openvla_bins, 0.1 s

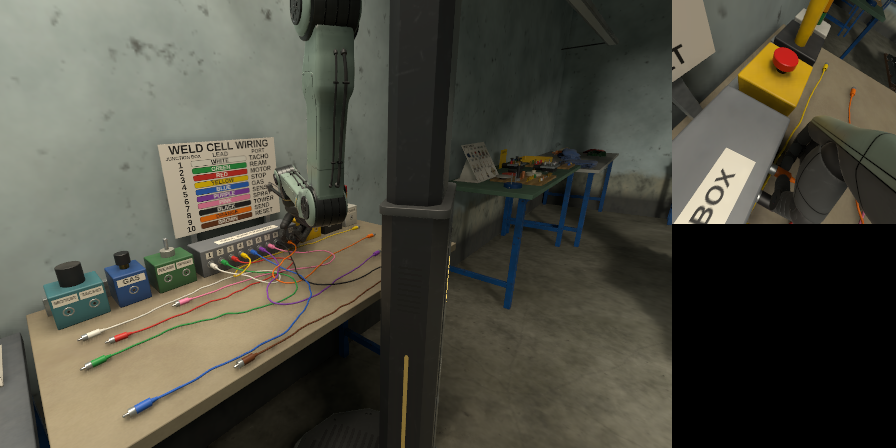R -172 74 1200, -35 93 8, 71 20 68, 2, tips 23 38 128, 25 64 132, 8 54 76, -13 52 67. Base. Camera 458, -3 -95 -30

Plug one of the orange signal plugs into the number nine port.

127 128 129 128 128 128 0 128 128 128 128 128 128 128 128 128 128 128 128 128 128 128
